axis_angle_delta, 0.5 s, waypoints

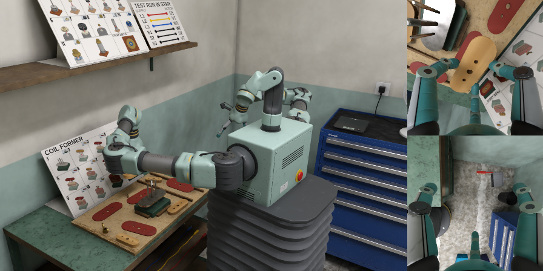R 430 -356 205, 39 -14 -91, -28 -96 2, 142, tips 0 -82 147, 71 41 147, -71 41 147. L 571 155 152, 1 0 -100, 37 93 0, 59, tips 0 36 146, 36 -20 147, -31 -18 146. Camera -520 998 878, 59 -71 -39, -76 -65 1

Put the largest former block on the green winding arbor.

right position: 0.0 0.0 0.0; thumb: 0.0 0.0 0.0; index: 0.0 0.0 0.0; middle: 0.0 0.0 0.0
left position: -10.7 1.0 1.9; rotation: 0.06 1.00 -0.02 1.0; gripper: 4.4; thumb: 0.0 -0.2 0.0; index: -0.7 0.4 -0.1; middle: 0.2 -0.2 0.0
